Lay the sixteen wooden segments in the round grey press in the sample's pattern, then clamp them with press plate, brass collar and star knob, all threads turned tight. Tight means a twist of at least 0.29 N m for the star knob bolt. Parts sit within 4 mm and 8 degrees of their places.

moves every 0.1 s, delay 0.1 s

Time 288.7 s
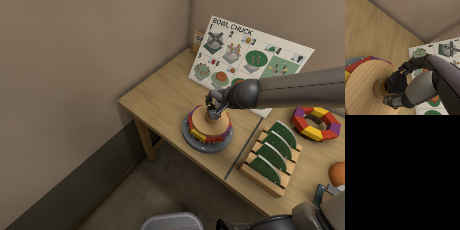C554 R536613337500600500469500595053t513507605i520572605m506572606r492534556e580521269 E494554

R499499501501474500500
R499500500500474500500
R500500499499473500500
R499499499500473500500
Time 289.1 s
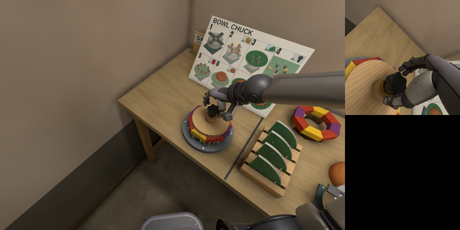C554 R537613337500600500442500582053t513507605i520572605m505572606r492534556e589530269 E494554

R498499499500466500500
R499499499500456499500
R500500499500446499500
R500500499500438500500
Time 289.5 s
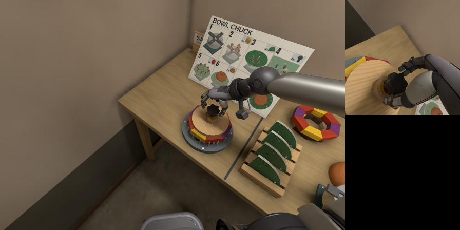C554 R536613337501600499416501554053t513507605i520572605m506572606r492534556e599546270 E494554

R498499499500432501500
R497499499500429501500
R497499499500428501500
R498499499500428501500
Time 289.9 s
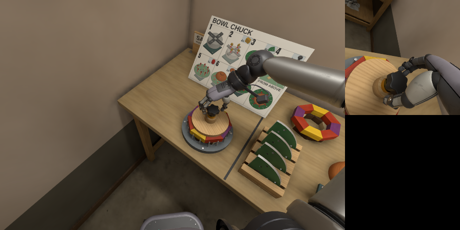C554 R537613337501600500402501481053t513507605i520572605m506572606r492534556e593551281 E494554

R499499499500431501500
R499499499500439500500
R499499499500452499500
R500499498500471499500
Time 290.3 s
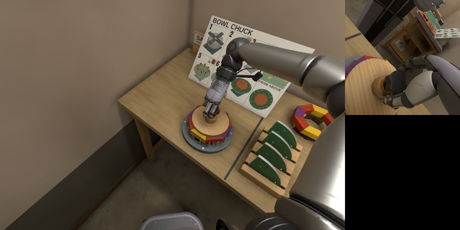C554 R537613337499600500446500416053t513507605i520572605m506572606r492534556e579551294 E494554

R500499499e494503505
hold
hold
R499499499500500500500
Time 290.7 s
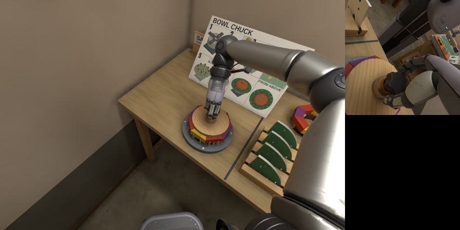C554 R537613337500600500469500405053t513507605i520572605m505572606r492534556e575552298 E494554

hold
hold
Rt500504500i500495500m500495500
R499500498500501499500
Rm500495500
